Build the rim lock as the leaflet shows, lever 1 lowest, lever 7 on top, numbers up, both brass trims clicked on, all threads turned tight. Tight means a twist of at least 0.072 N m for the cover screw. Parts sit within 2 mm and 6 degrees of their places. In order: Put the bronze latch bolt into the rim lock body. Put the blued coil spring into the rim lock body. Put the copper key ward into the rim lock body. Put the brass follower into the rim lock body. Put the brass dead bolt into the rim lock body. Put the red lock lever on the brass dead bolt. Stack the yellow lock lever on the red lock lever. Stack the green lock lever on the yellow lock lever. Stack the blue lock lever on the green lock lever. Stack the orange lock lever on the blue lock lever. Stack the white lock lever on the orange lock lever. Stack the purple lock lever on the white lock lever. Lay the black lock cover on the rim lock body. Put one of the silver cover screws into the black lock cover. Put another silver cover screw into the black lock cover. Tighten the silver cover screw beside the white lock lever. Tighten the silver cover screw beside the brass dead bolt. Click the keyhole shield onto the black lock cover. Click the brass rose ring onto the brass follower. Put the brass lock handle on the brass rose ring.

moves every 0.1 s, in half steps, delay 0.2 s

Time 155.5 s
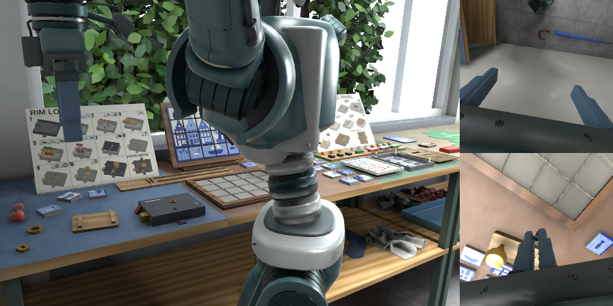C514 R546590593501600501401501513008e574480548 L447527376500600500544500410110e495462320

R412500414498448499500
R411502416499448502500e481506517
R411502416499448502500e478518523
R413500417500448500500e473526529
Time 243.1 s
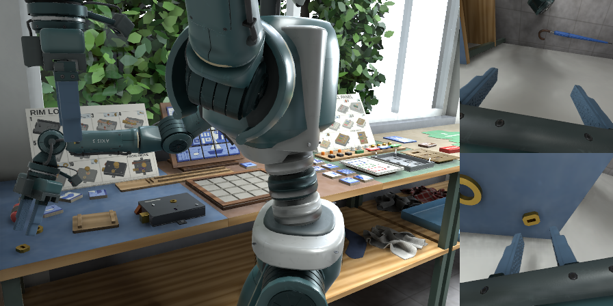C514 R382606450477590462586500449040e465553498 L447527376500600500544500410110e495462320

R500508500
hold
hold
hold
R497512501500498500500
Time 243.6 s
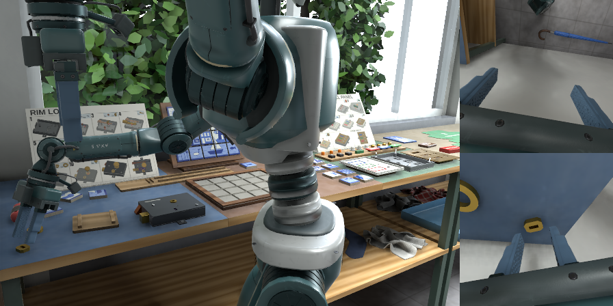C514 R382608450477590463586501448040e465553497 L447527376500600500544500410110e495462320

R496522503500496500500
R497522501
R498516499
R500510500
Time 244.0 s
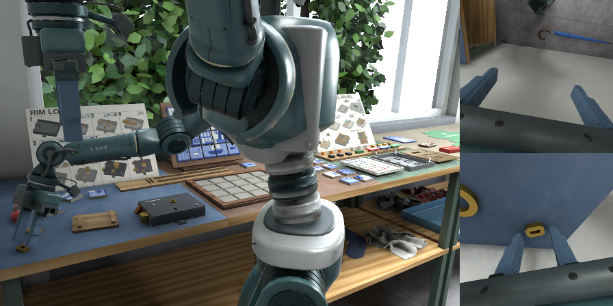C514 R382612450478590462587501450040e464553495 L447527376500600500544500410110e495462320

hold
hold
R500500500500500500460
hold
hold
